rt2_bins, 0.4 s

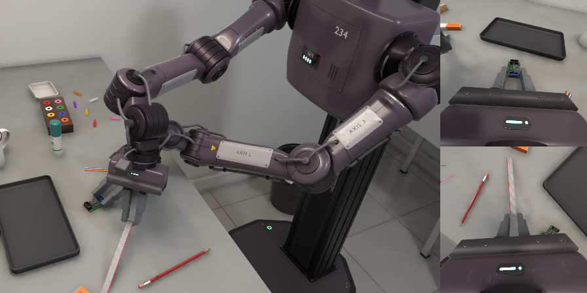R 643 55 65, 20 19 -96, 71 -71 1, 16. L 653 -73 15, 86 15 -48, 17 -98 0, 29. Camera 951 664 763, -52 -62 -59, -82 55 14

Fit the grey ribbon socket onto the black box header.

0 149 93 165 144 107 80 234 128 128 128 128 128 128 203
